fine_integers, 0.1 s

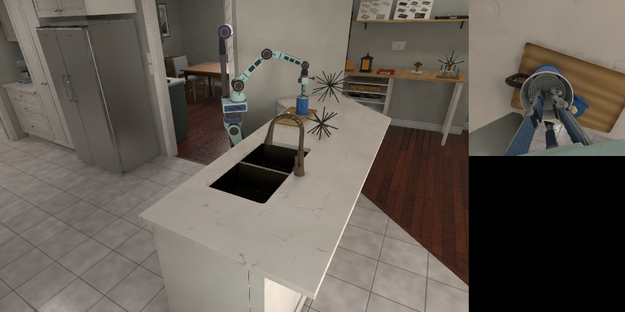R 625 -53 1081, 0 1 -100, -9 -100 -1, 17. Base. Camera -213 -2646 1852, 6 89 -45, 99 -9 -5
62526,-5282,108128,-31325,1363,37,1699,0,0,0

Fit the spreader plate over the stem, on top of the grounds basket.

62533,-5283,108112,-31329,1366,27,3418,-19,-14,0
